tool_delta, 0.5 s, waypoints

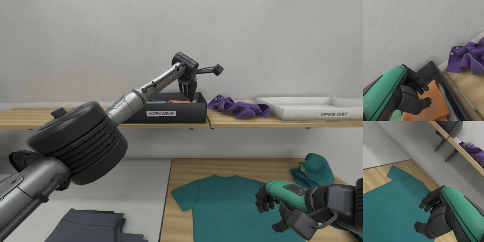R 215 352 268, -4 99 16, -23 -16 96, 30, tips 15 24 125, 21 69 125, 4 69 126, -13 70 121, -28 72 109. L 42 113 643, 3 89 45, -9 45 -89, 13, tips 15 -32 125, 21 -60 125, 4 -60 125, -12 -61 122, -28 -63 110. Base. Head 8 12. Camera 1337, -1 33 94, 100 2 0

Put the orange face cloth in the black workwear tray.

R501500500500500500501t500500500l500500500 L485494467498501500499t500499500i500500500m500500500r500501500l500500500 B500500500 E500501
